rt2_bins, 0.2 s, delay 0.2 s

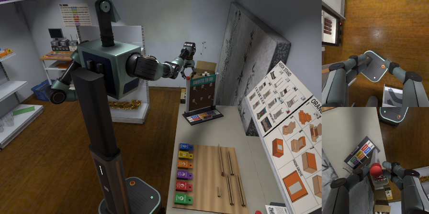R 666 -114 1185, 0 0 -100, -33 94 0, 32, tips 0 -25 146, 12 24 146, -12 24 147. L 53 294 971, -34 14 -93, 82 52 -22, 39, tips 0 29 146, 12 -28 146, -12 -28 147. Base. Camera -612 -881 1878, 65 53 -55, 62 -78 -3

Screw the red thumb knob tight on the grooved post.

0 128 128 128 128 128 213 190 128 128 128 128 128 128 128 128 128 128 128 128 128 128 128 175 128 128 128 128 128 128 128 128 128 128 128 128
